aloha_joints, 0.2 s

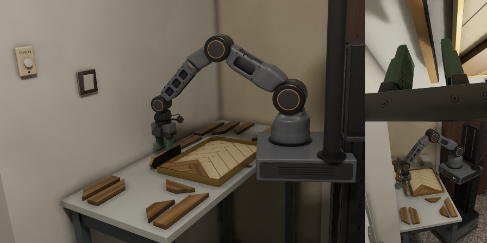R joints 10 48 88 0 44 102, 569 -91 73, 0 0 -100, -93 38 0, 38. Torso joints 533. Base. Camera 145 1382 602, 22 -94 -27, -98 -21 -7
[0.176, 0.843, 1.533, 0.001, 0.764, 1.780, 0.41, 0.533, 0.000, 0.000, 0.000]

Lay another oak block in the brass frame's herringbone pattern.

[0.176, 0.847, 1.536, 0.001, 0.754, 1.779, 0.41, 0.533, 0.000, 0.000, 0.000]
